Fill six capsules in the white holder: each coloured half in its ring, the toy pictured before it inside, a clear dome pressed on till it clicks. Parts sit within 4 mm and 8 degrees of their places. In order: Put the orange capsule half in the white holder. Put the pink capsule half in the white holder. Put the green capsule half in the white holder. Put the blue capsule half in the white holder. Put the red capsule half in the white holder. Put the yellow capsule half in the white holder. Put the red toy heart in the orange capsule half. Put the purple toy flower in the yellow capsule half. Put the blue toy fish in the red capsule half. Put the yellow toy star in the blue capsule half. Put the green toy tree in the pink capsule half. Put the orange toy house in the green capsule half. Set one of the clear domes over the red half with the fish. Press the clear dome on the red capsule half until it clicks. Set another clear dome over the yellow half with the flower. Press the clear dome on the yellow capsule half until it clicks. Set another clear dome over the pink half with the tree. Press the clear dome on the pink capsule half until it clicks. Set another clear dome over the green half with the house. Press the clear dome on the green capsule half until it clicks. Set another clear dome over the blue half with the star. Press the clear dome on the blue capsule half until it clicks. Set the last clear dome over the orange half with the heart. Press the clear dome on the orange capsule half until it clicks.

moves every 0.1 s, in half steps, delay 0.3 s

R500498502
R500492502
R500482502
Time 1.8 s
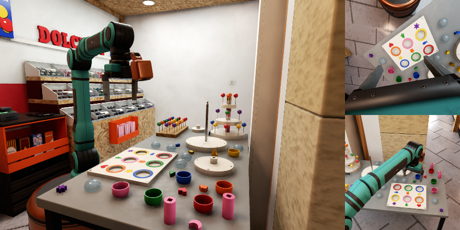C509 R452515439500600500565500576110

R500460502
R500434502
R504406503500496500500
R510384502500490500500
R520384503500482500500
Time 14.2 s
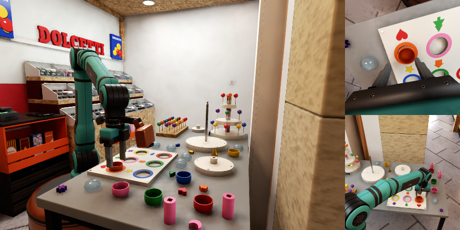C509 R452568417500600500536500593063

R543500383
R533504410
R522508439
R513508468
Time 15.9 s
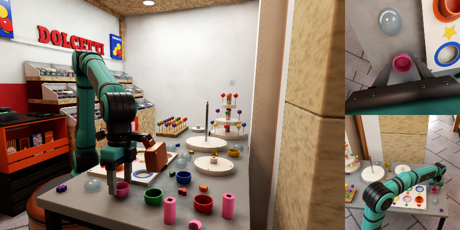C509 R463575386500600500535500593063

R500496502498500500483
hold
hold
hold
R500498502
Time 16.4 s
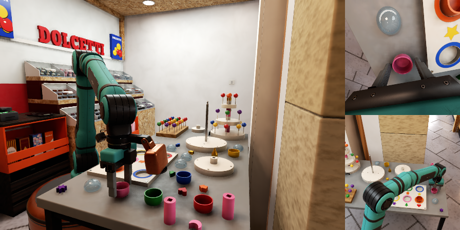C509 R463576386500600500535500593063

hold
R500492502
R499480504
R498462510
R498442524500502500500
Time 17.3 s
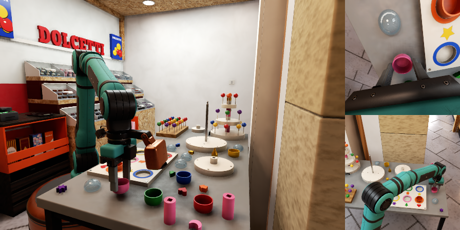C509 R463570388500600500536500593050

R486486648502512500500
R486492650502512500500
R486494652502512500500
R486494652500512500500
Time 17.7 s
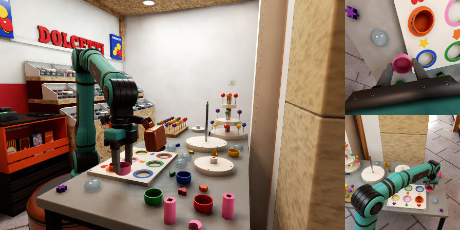C509 R461564405500600499541501591050

R487496646500512498500
R486500636500512498500
R490506612
R491512582502506500500
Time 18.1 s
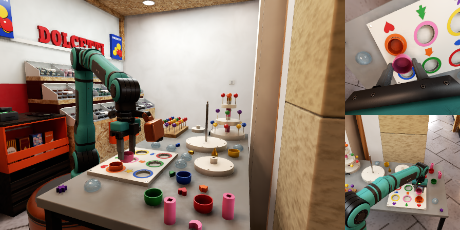C509 R459564428500600500546501589050

R494512550502504500500
hold
hold
hold
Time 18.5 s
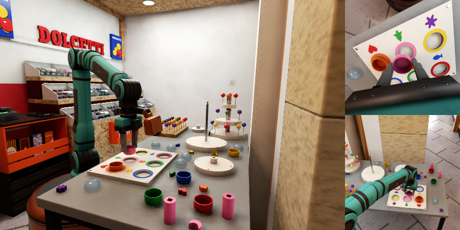C509 R458565444500600500550500586050

hold
R500506502
R500516502
R500532500
R500542500
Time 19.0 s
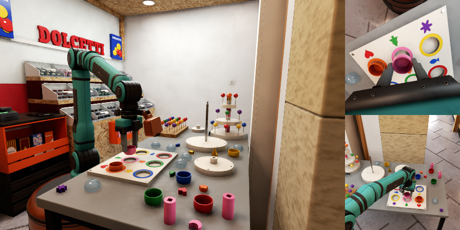C509 R457566446500600500551500586050

R500540500
R500532502
R500520502
R498512502498500500514
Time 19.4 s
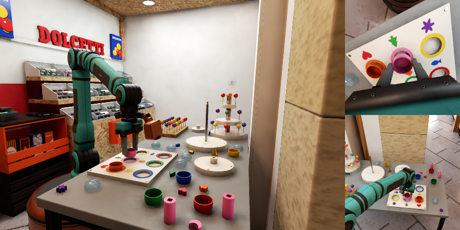C509 R458570446500600500551500586050

R498506502
hold
R500500502500500500500
R500496502
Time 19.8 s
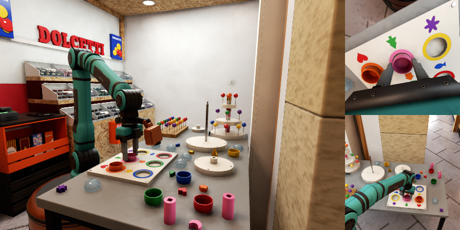C509 R458574446500600500551500586063

R500486502
R500474498
R507464481500502500500
R517460460
R532466426500506500500
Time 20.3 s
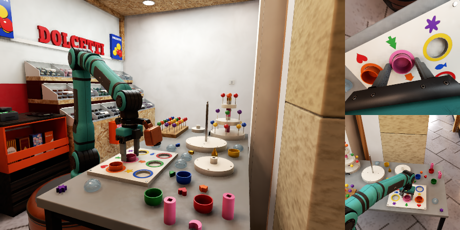C509 R458574446500600500551500586064

R545478398500508500500
R554486377500510500500
R558492366500510500500
R559494362500510500500
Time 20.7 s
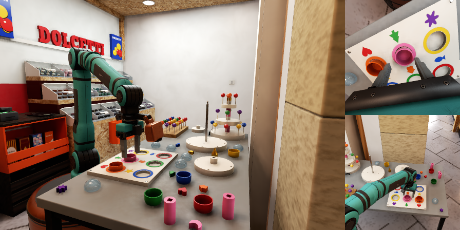C509 R461568439500600500553500585064

R561496362500510500500
R561496360498510500500
R561496360498510500500
R561494360498510500500
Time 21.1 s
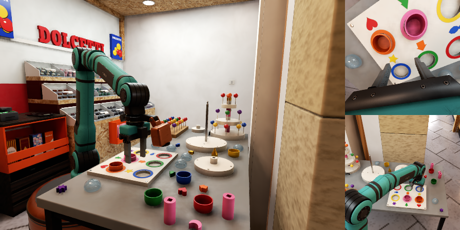C509 R470567419500600501557500582064

R561496364498510500500
R557498372498510500500
R551502385498508500500
R538508413
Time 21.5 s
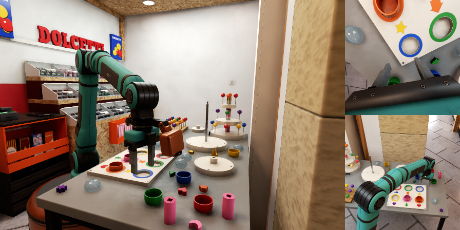C509 R479567398500600500561500579064

R526512441500504500500
R513510470
hold
hold
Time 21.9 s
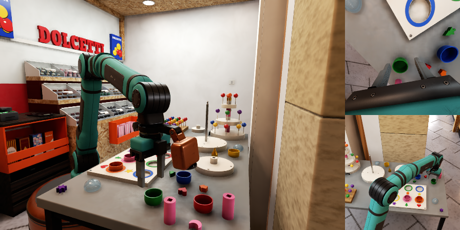C509 R487568380500600500565500576064

hold
R500498502
hold
R500500502
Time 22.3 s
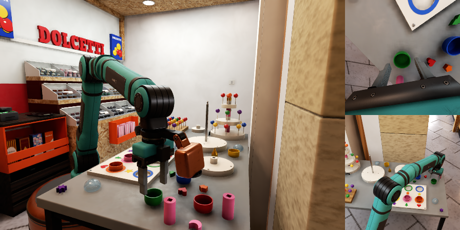C509 R488569377500600500565500576064

R500508502
R497520504
R497528504
R497532504
R500526502
R500518502
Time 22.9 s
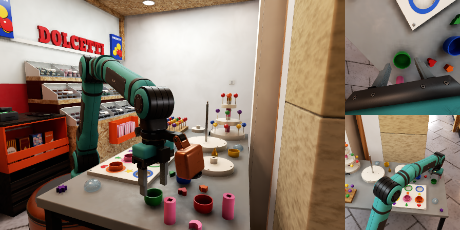C509 R488571377500600500565500576064

hold
hold
hold
R500498502498500500483
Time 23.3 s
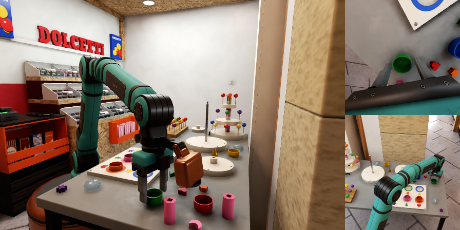C509 R488575377500600500565500576064

hold
hold
hold
R500494502
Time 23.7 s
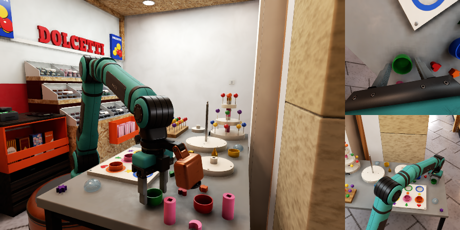C509 R488576377500600500565500576049

R500486502
R499472504
R499452516
R497436534
R495436566
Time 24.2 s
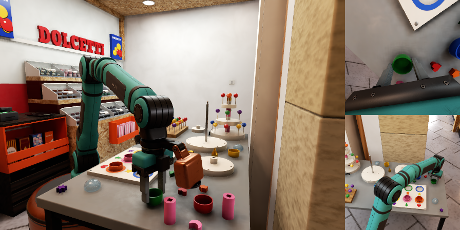C509 R488575377500600500565500576049

R494448598
R492466626
R491480642
R488490648
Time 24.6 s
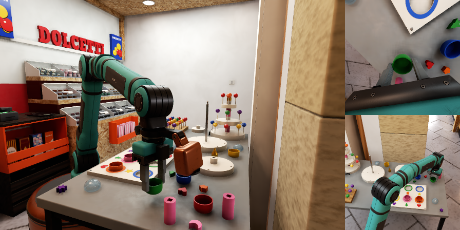C509 R487568381500600500565500576049

R489494652
R489494652
R490494650
R489496640
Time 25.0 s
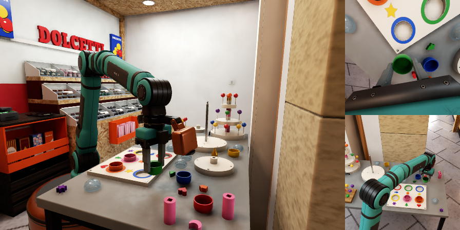C509 R486564404500600499565501576049

R490500624
R493508596
R496512564
R496512536
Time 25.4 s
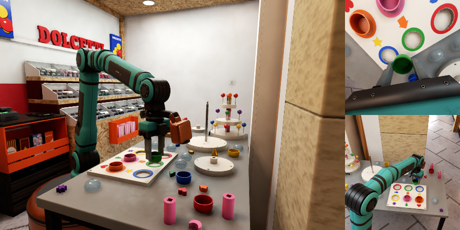C509 R485563426500600499565501576049

R497506516
hold
hold
hold
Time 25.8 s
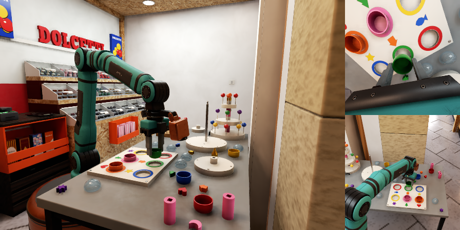C509 R484565436500600499565501576049

R500506502
R500516502
R500532502
R498542500
R498540500
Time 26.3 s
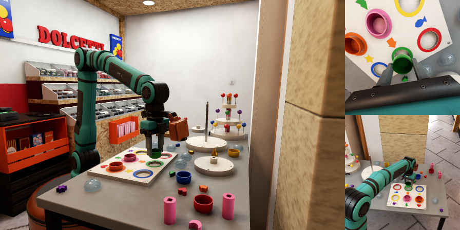C509 R484566436500600500565500576049

R498532500
R500520502
R500514502500500500514
hold
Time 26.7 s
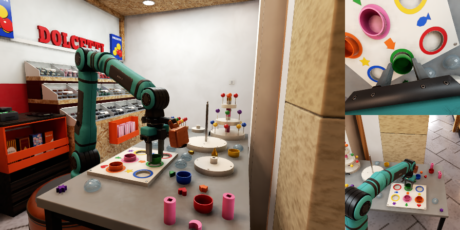C509 R484572436500600500565500576049

hold
hold
R498496502
R498486502
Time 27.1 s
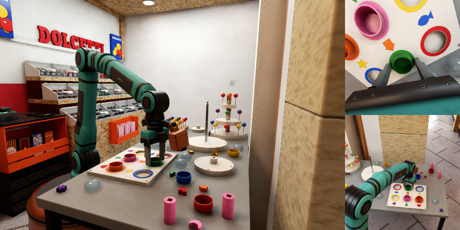C509 R484575436500600500565500576063

R500474498
R512462486
R527458468
R552466442
R574476417
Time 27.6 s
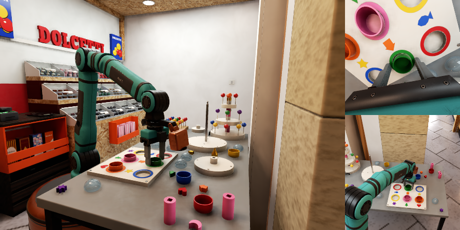C509 R484573436500600500565500576063

R591486399
R597492392
R594496396
R582500406
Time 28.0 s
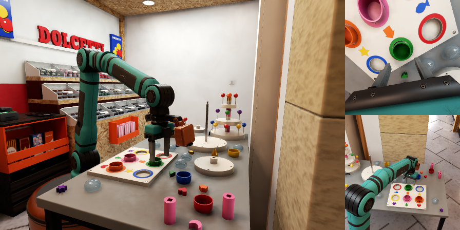C509 R490568429500600500565500576063

R564504427
R543508450
R523508473
R510504489
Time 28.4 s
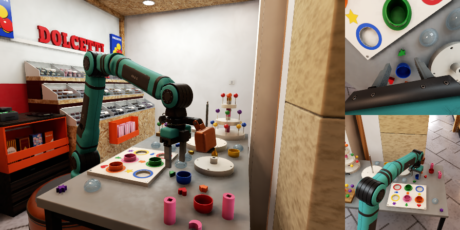C509 R506568411499600500565500576063

hold
hold
hold
R498510500
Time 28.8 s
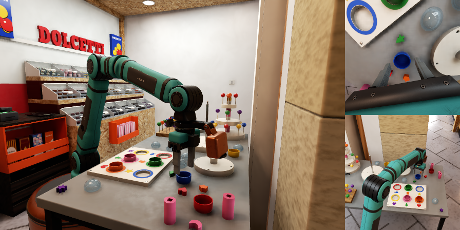C509 R510569407500600500565500576063

R498522500
R498532500
R498532500
R498526502
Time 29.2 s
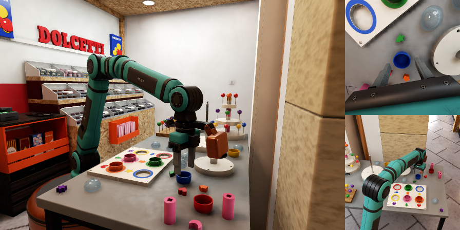C509 R510570407500600500565500576063

R498518502
R498510502
hold
hold
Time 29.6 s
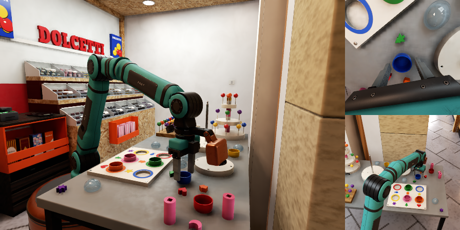C509 R510575406500600500565500576063

R500498502500500498483
hold
hold
R500498500500500500500
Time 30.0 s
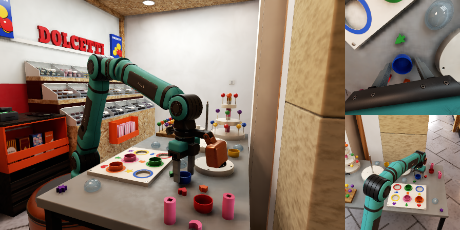C509 R510576406500600500565500576063

R500496500
R498486500
R496472501
R485452506
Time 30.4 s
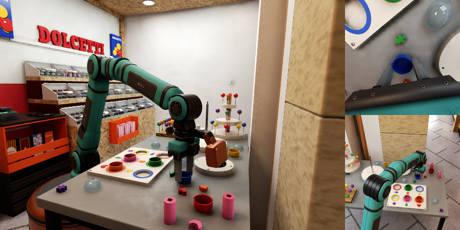C509 R510576406500600500565500576049

R470436509
R439438514
R407448521
R380468527
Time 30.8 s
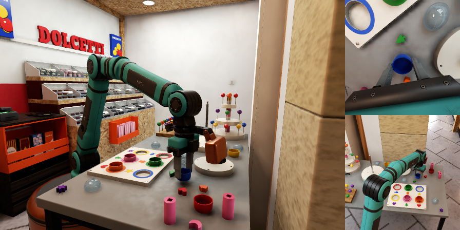C509 R509571407500600500565500576049

R367480531
R369492531
R382498529
R407504521
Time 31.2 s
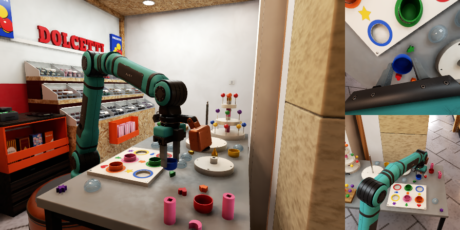C509 R493564410500600500565500576049

R437508516
R464506508
R483504505
hold
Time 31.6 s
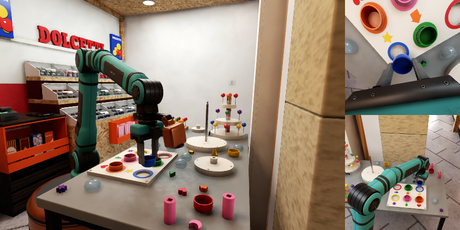C509 R477565414501600500565500576049

hold
hold
hold
R500506502
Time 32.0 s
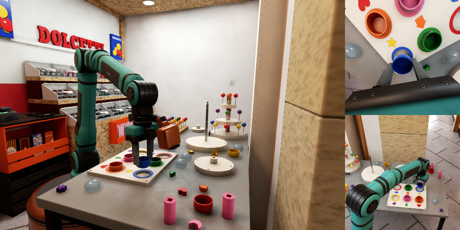C509 R475566414500600500565500576049

R500516502
R500532502
R500542500
R500540500
R500532502
R500522502
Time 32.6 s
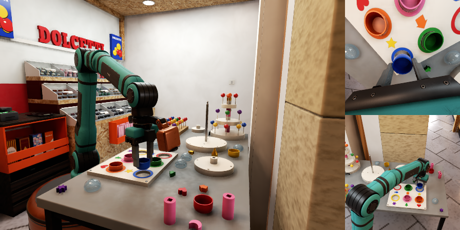C509 R475569414500600500565500576049

R500512502500500500515
R500506502
hold
hold
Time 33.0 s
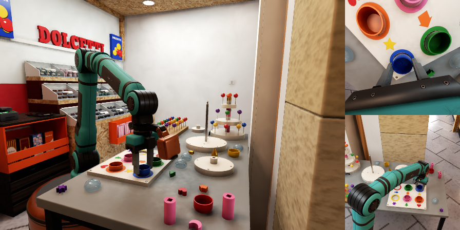C509 R476574414500600500565500576053

R498496502
R498486502
R500474498
R514462488
